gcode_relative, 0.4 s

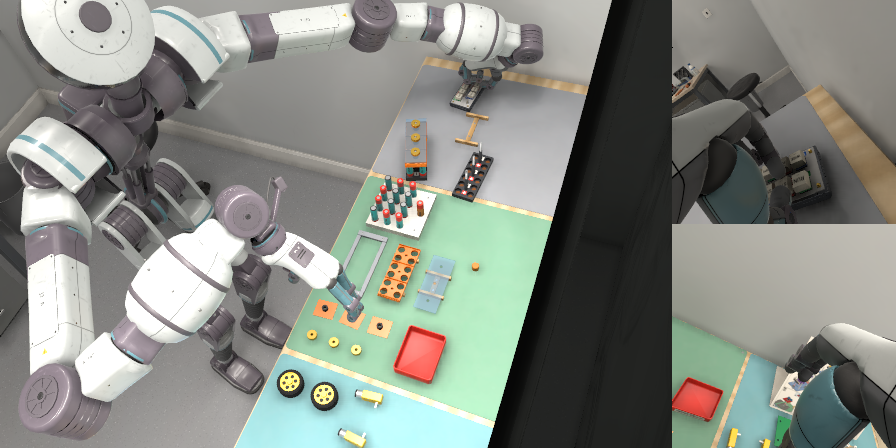R 628 -121 408, 0 0 -100, 100 0 0, 119, tips 21 -14 152, 30 130 154, 6 130 155. L 487 843 31, -10 -2 -99, 97 20 -10, 2, tips 23 -43 133, 27 -75 136, 9 -56 78. Base. Camera 1128 -562 1558, -40 42 -82, 83 54 -14

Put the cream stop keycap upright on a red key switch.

T2 G91 G1 X0.1 Y0.0 Z4.7 A0.2 B-0.5 C0.0 S4.2
T2 M100 (thumb) -1.1 5.5 1.5
T2 M100 (index) -1.0 -6.0 2.1
